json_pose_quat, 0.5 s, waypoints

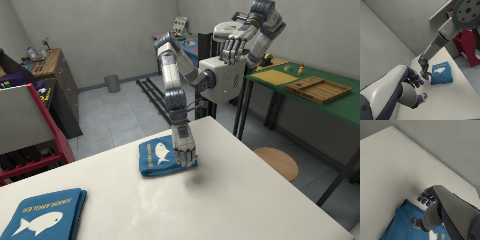R 465 -590 860, -12 4 -99, 94 -30 -12, 47, tips 15 16 124, 21 78 125, 4 78 125, -13 78 121, -28 80 109. L 370 -306 1143, 5 -25 -97, -13 96 -25, 22, tips 15 -28 124, 21 -66 125, 4 -65 125, -13 -67 121, -28 -68 109. Base. Camera 853 -847 1362, -70 42 -58, 54 84 -5
{"right": {"position": [0.465, -0.590, 0.860], "rotation": [0.050, -0.807, -0.587, 0.036], "gripper": 0.047, "thumb": [0.015, 0.016, 0.124], "index": [0.021, 0.078, 0.125], "middle": [0.004, 0.078, 0.125], "ring": [-0.013, 0.078, 0.121], "little": [-0.028, 0.080, 0.109]}, "left": {"position": [0.370, -0.306, 1.143], "rotation": [0.016, -0.067, 0.990, -0.126], "gripper": 0.022, "thumb": [0.015, -0.028, 0.124], "index": [0.021, -0.066, 0.125], "middle": [0.004, -0.065, 0.125], "ring": [-0.013, -0.067, 0.121], "little": [-0.028, -0.068, 0.109]}, "base": [0.000, 0.000, 0.000]}

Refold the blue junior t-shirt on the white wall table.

{"right": {"position": [0.442, -0.635, 0.884], "rotation": [0.019, -0.803, -0.595, 0.013], "thumb": [0.015, 0.016, 0.125], "index": [0.021, 0.078, 0.126], "little": [-0.027, 0.080, 0.109]}, "left": {"gripper": 0.023, "thumb": [0.015, -0.027, 0.124], "index": [0.021, -0.066, 0.126], "middle": [0.004, -0.066, 0.125], "little": [-0.028, -0.067, 0.109]}}
